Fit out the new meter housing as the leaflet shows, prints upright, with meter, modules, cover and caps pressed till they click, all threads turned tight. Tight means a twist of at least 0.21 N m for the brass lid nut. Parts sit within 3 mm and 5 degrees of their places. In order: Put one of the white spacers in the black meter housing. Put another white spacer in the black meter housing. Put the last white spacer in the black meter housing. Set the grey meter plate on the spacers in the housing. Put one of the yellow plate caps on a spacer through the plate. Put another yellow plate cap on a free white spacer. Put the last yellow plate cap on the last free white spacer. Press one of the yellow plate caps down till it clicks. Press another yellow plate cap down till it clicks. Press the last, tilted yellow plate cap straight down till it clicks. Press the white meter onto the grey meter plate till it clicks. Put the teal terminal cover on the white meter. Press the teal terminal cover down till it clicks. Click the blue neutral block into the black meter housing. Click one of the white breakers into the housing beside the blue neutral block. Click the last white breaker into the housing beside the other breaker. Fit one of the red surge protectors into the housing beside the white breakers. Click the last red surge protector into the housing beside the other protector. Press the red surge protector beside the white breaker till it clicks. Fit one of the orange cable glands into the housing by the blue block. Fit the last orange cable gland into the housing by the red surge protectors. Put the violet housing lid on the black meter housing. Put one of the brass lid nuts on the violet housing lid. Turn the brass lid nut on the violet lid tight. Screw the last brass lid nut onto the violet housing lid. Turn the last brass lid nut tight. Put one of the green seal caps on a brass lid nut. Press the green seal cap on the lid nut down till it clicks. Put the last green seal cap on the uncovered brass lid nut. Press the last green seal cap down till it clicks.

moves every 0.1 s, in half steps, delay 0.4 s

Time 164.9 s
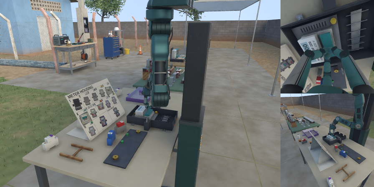C519 R514635559499600501540501409000t500495652i505503652m495503652e523587477

R416494477498448501500t500466501i532518502m469518502
R397498462500434500500t500466503i531518504m469518504
R390500447500428500500t500481502i521512503m479512503
R393500434498426501500
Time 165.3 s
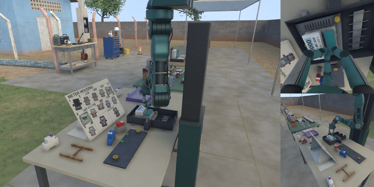C519 R508632558500600501552501415000t500491649i506504649m494504649e525587478

R400500423499424502500t500499500m498501499
R409500412499424502500
R419500403499424502500t500501500m501500500
R431500393498424501500i500500499
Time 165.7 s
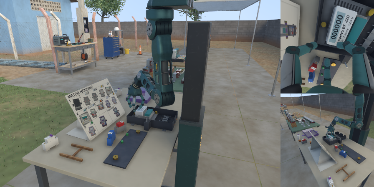C519 R485632547501600500588500452066t500459652i535520653m464521653e532587482

R442500388496426501500t500501500i499499499
R455500384496426501500
R468500380498426501500
R483502380498428501500m501500500
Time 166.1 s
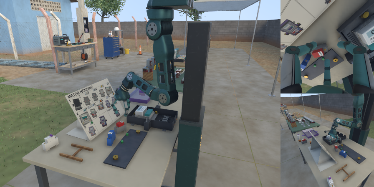C519 R468632527501600501600499507066t500459652i536521653m464521653e536588488

R493506387496432501500
R499518421496452501500
R503526453498472501500
R502524479498488501500
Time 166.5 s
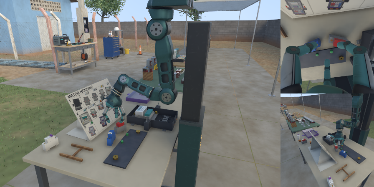C519 R461632501501600501581499558065t500460652i535520652m465520653e537588494

R500516494
R500510500
hold
R500502500
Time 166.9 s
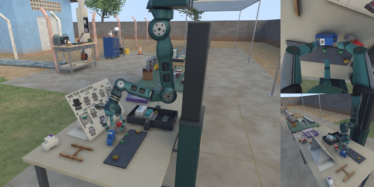C519 R461636489500600501564499576064t500460652i535520652m465520653e537588497

hold
hold
hold
R500504500
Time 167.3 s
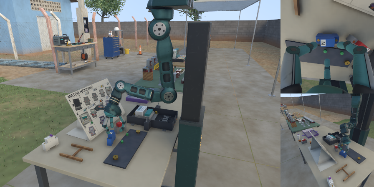C519 R461638489500600500565500576064t500460652i535520652m465520653e538588497

R500508500
R500516500
R500522500
R500524500
R502524499
R500516500
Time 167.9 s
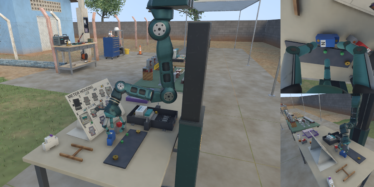C519 R461639489500600500565500576064t500460652i535520652m465520653e538588497

hold
R500502500
hold
hold
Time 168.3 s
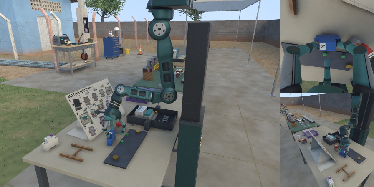C519 R461644489501600500565500576064t500460652i535520652m465520653e538588497

hold
Rt500505500i496497500m505497500
Rt500511500i491495500m510494500
Rt500512500i490494500m511494500
Rt500502500i497499500m503498499
Rt500506497i490494496m508495496
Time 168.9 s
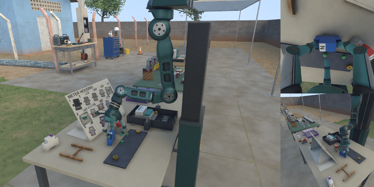C519 R461645489500600500565500576063t500460652i534520652m466520653e538588497

Rt500513495i481489492m516491492
Rt500519493i476486489m521488490
Rt500518493i478487490m515491492
R500488500t500521492i476486489m509495496
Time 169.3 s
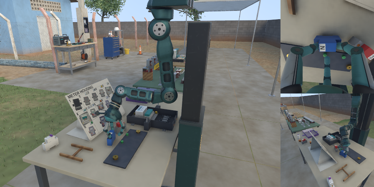C519 R461644489500600500565500576048t500467652i529517652m475515652e538588497

R500470500
R499446511500504500500m501499501
R495420526500510500500
R495414554500522500500
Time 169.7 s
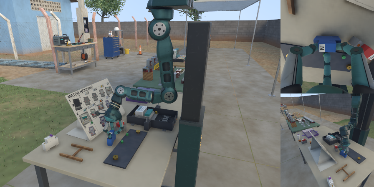C519 R461644489500600500565500576031t500468652i528516652m494503642e538588497

R499428588500534500500
R508448612500544500500
R521466625502550499500
R535482625501550498500
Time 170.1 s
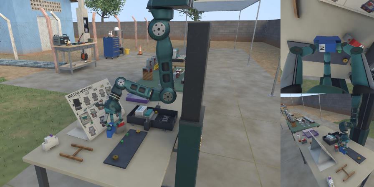C519 R461629495500600500571500570030t500468652i528516652m495503643e536588495

R549494623501550498500
R564500617502552499500
R577502611502552499500
R590502600502552499500
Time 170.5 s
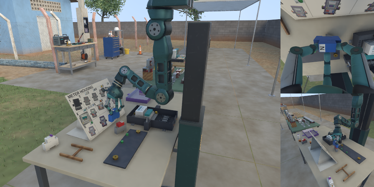C519 R465620520500600499591501542030t500468652i528516652m495503643e530589493

R600500589501552498500
R608500576501550498500
R615502564501550498500
R623502549501552498500
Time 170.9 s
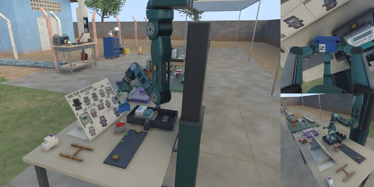C519 R480620544499600499600501504030t500468652i528516652m495503643e526589492

R629502535501552498500
R632502521501550498500
R633502506501550498500
R627512491501548498500
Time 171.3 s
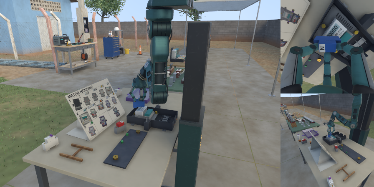C519 R505620559499600499594501467030t500468652i528516652m495503643e523589493

R618530482501546496500
R589546478499536496500
R548550486499520498500
R517542495
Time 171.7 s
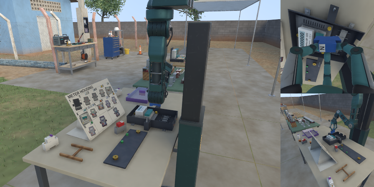C519 R533621561499600500576501435030t500468652i528516652m495503643e521589494

R504528499
R500516500
R500508500
hold
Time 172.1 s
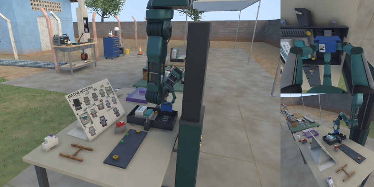C519 R546631558499600500563500422030t500468652i528516652m495503643e519589493

hold
hold
hold
R500504500502500499500
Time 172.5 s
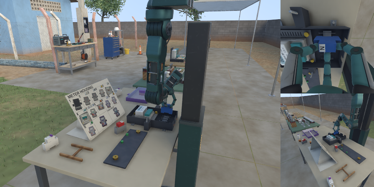C519 R546633558500600500563500423030t500468652i528516652m495503643e519589492

R499508498502498499500
R499518498502498499500
R500526500
R500530500
R500530500
R500524500
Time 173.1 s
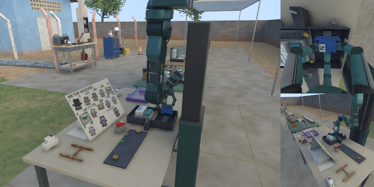C519 R546634558500600501564500423030t500468652i528516652m495503643e518589491

R500514500t500520493i476485489
R500512500
R500510500
R500506500
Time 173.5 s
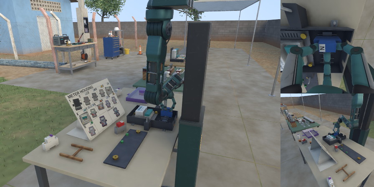C519 R546641558500600501564501423030t500468652i528516652m495503643e517589491

hold
hold
R499506498t500528487i466479480m509495493
R499512498t500530486i464478478m511494491
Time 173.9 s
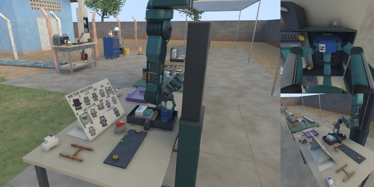C519 R546643558500600501564501423030t500469652i528516652m495503643e517589491

R499516498i464478478
R499520498i464478478m506497496
R499524496t500530486i464478478
R499526496t500531485i462478476m508496494
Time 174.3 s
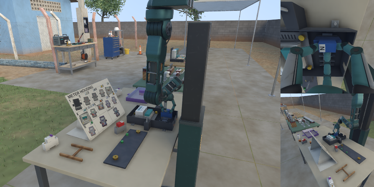C519 R546643558500600502564501423027t500469651i528516651m499501641e517589491

R501530496
R501534498t500532484i461477475m509495493
R501500504500500500500t500535482i458476472m512493490
Rt500536481i457475470m513493489
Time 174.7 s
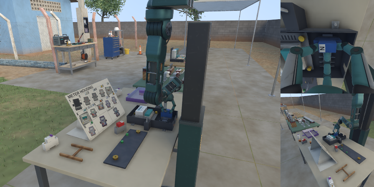C519 R546644558501600504564502423026t500469651i528516651m499501640e517589490

hold
hold
hold
hold
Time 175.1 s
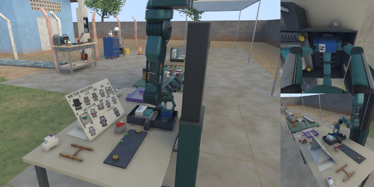C519 R546644558501600505564503423026t500469651i528516651m499501640e516589490

R501500502500500500500
hold
hold
hold
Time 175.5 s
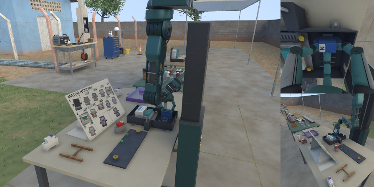C519 R546644558501600505564503423026t500469651i528516651m499500640e517589490

hold
R500500500500500500500
hold
hold
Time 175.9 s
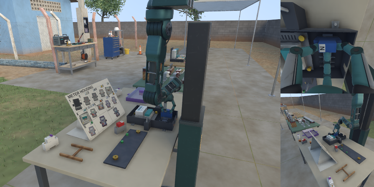C519 R546644558501600505564503423026t500469651i528516651m499500640e516589489

hold
Rt500523491i471483486m508496494
Rt500504499i494497499m502499499
Rt500499500i500500501m499500500
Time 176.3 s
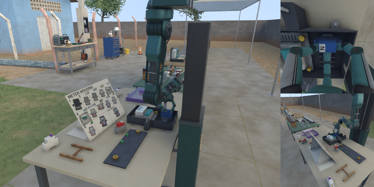C519 R546644558501600505564503423028t500468651i529517652m499501641e516589489

Rt500499500i501500500m499501500
Rt500499500i501501500m498501500
Rt500498499i501501499m498501500
Rt500492500i506504500m487508505
Rt500489500i508505500m476514509
Rt500493501m474515509
Rt500499501i502501501m480512507
R501498502t500503501i498499501m488507504
R501490504498500501500
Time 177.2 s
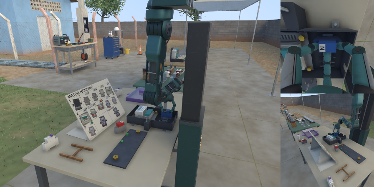C519 R546644558501600505564503423040t500462651i533519652m492505643e516589489

R500480506m497502501
R496466507499498502500m498501500
R483452513500494506500
R460440527500488513500
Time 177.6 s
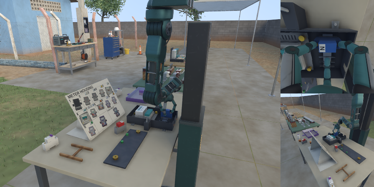C519 R546643558501600505564503423063t500459652i536521653m468518652e517589490

R432434539501482518500
R409434544499474523500
R391436541497468526500
R382438531495464526500
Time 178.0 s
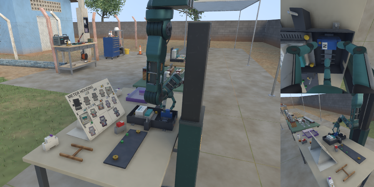C519 R543635561498600504566505425064t500460652i535520653m466520652e519589493

R379440520493462525500
R378440509490458524500
R376440497492454521500
R376440489493452517500
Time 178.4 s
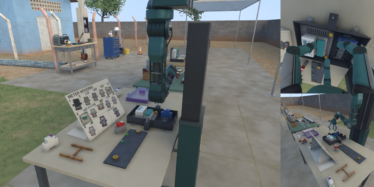C519 R522621569481598501579515440064t500460652i535520653m466520652e524589502

R376440483493452512500
R376442475497450509500
R376446470500448508500
R373448465504448507500
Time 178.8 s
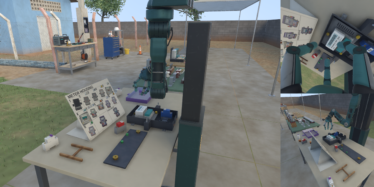C519 R495607569469594486591525466064t500460652i535520653m466520652e524588515

R373450461508452506500
R374454454511454507500
R374458450511456509500
R377462443513460509500
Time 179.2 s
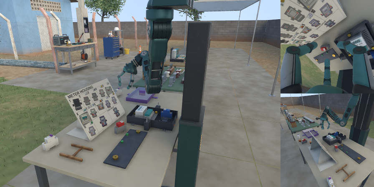C519 R469595563472592473596529502064t500460652i535520653m466520652e514584528

R379464438515464508500
R381468431513470509500
R383474424513474509500
R386478419513476509500
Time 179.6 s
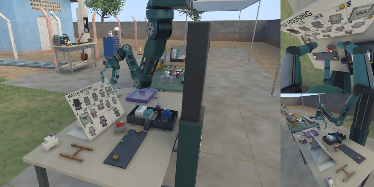C519 R442585553478593472588532536064t500460652i535520653m466520652e497578533

R391484416511480509500
R395490408511486509500
R401500404511490507500
R406512401510496505500
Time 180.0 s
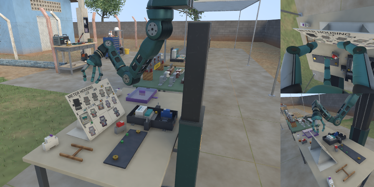C519 R417579537479595477575530558064t500460652i535520653m466520652e480571529

R411526397510502505500
R419544397511508501500
R429566402510514499500
R445588412511520497500
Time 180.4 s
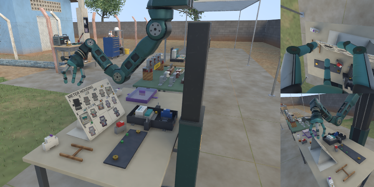C519 R395578517477596482568529568064t500460652i535520653m466520652e468566518

R462606422511526497500
R479620435512526498500
R494628445515526500500
R507628454516522504500
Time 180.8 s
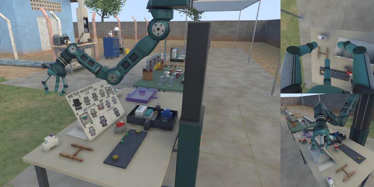C519 R378589495477597491572523565064t500460652i535520653m466520652e464565503

R514620464514516504500
R516590476512510505500
R514558485507506504500
R508532493503502503500
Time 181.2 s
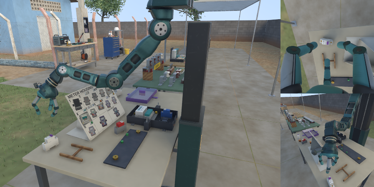C519 R374614481479598505584515552064t500460652i535520653m466520652e468569492

R506518498
R502510499
hold
R500500500
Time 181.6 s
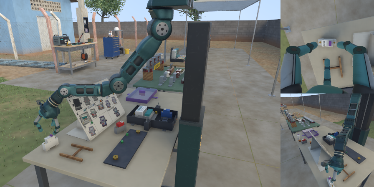C519 R377631476477596513587514548064t500460652i535520653m466520652e471571489

hold
hold
R500504500502502501500
R499510498504502501500
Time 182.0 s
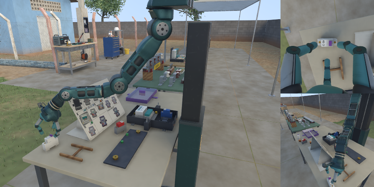C519 R378632476477596513587515548064t500460652i535520653m466520652e471571489

R499518498
R499522498
R500526500
R498526501
R499526502
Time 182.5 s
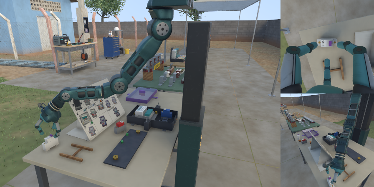C519 R378634476476596515587514547064t500460652i535520653m466520652e470571488

R500526500
R502528499
R500524500
R500516500
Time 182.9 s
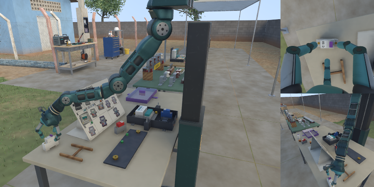C519 R377640476476596515587514547064t500460652i535520653m466520652e469569488

R500508500
hold
hold
hold
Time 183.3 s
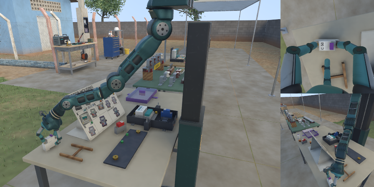C519 R377645476476596515587514547064t500460652i535520653m466520652e466567487

Rt500506500i495497500m505497500
Rt500511500i490494500m510494500
Rt500509500i492495500m507496500
Rt500505499i492496498m507496498
Rt500511495i484491493m513492494
